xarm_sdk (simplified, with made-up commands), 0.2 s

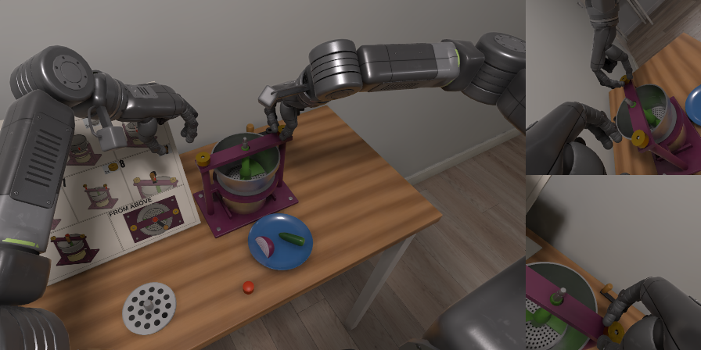R 526 -5 193, 2 -1 -100, 100 -1 2, 17, tips 19 33 122, 23 59 123, 13 73 126, -9 40 60, -22 40 54. L 544 208 240, 14 -14 -98, -14 98 -16, 36, tips 15 -21 125, 24 -72 126, 7 -72 125, -10 -40 66, -22 -39 59. Base. Camera 73 301 666, 57 -34 -75, -48 -87 2
right.set_servo_cartesian([525.8, -5.0, 192.9, 178.9, 0.4, 89.3])
right.set_gripper_position(155)
right.move_thumb(18.7, 33.5, 122.2)
right.move_index(22.8, 59.4, 123.1)
right.move_middle(12.6, 72.5, 126.0)
right.move_ring(-9.4, 39.9, 60.0)
right.move_little(-21.6, 40.1, 53.8)
left.set_servo_cartesian([543.5, 207.9, 239.7, -170.7, 6.8, -170.7])
left.set_gripper_position(318)
left.move_thumb(14.9, -21.2, 124.6)
left.move_index(23.9, -72.3, 125.6)
left.move_middle(6.6, -71.9, 125.3)
left.move_ring(-10.3, -40.0, 65.6)
left.move_little(-21.8, -38.7, 59.5)
base.move(0.0, 0.0, 0.0)

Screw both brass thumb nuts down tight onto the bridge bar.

right.set_servo_cartesian([526.5, -8.2, 192.8, 179.0, 0.4, 97.5])
right.set_gripper_position(369)
right.move_thumb(16.4, 21.1, 123.7)
right.move_index(22.9, 78.7, 124.7)
right.move_middle(7.9, 77.1, 124.5)
right.move_ring(-9.4, 39.9, 62.6)
right.move_little(-21.6, 40.1, 55.7)
left.set_servo_cartesian([543.2, 207.6, 240.0, -170.8, 6.8, -170.7])
left.set_gripper_position(317)
left.move_thumb(15.5, -21.2, 124.6)
left.move_index(24.4, -72.7, 125.6)
left.move_middle(6.6, -71.8, 125.3)
left.move_ring(-10.3, -40.4, 65.5)
left.move_little(-21.5, -38.7, 59.4)
